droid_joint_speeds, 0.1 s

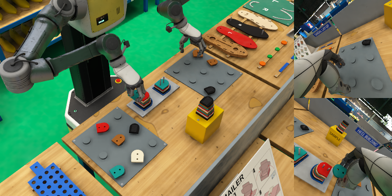R joints 55 75 -55 143 49 -84 81, 540 -242 912, 0 0 -100, 100 0 0, 38, tips 14 24 134, 25 78 135, 7 78 135, -12 47 60. L joints 84 58 -89 143 54 -101 133, 521 162 879, 0 -1 -100, -87 -49 1, 65, tips 12 -10 134, 26 -91 135, 7 -92 136, -11 -43 71. Torso joints 603. Base. Camera 1171 -839 1837, -46 49 -74, 73 68 0

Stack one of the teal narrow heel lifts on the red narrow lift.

[0.05, -0.01, 0.02, -0.01, 0.06, -0.03, -0.01, 0.78, 0.000, 0.000, 0.000, 0.000, 0.000, 0.000, 0.000, 0.000, 0.000, 0.000, 0.000, 0.000, -0.62, 0.23, 0.55, 0.07, -0.17, -0.34, -0.18, 0.37, 0.000, 0.000, 0.000, 0.000, 0.000, 0.000, 0.000, 0.000, 0.000, 0.000, 0.000, 0.000, -0.016, 0.000, 0.000, 0.00]
